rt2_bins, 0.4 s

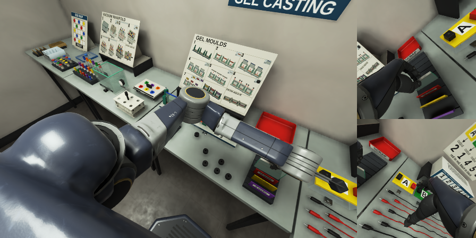R 452 -360 203, 0 0 -100, 100 0 0, 96, tips 15 -12 123, 21 106 124, 4 106 125, -13 107 122, -28 104 102. L 495 -109 91, 1 1 -100, -100 1 -1, 0, tips 15 -41 124, 24 -53 125, 7 -53 126, -10 -40 60, -21 -40 55. Base. Head 37 49. Camera 96 45 618, 52 40 -75, 60 -80 0

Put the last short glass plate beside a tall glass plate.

0 128 128 128 128 128 128 0 128 128 128 128 128 128 128 128 128 128 128 128 128 128 128 133 174 143 129 127 128 255 128 128 128 128 128 128 128 128 128 128 128 127 128 127 126 128 128 128 128 128
